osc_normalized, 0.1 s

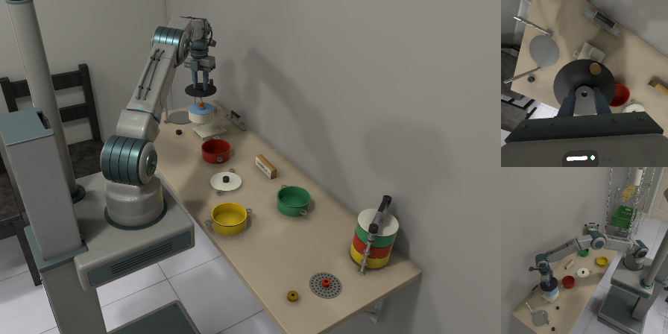R 527 506 223, 1 -1 -100, 54 -84 1, 33. Base. Camera -207 -902 957, 47 67 -58, 83 -55 4

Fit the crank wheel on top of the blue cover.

[0.000, 0.001, -0.048, 0.000, 0.000, -0.007, 0.58, 0.000, 0.000, 0.000]
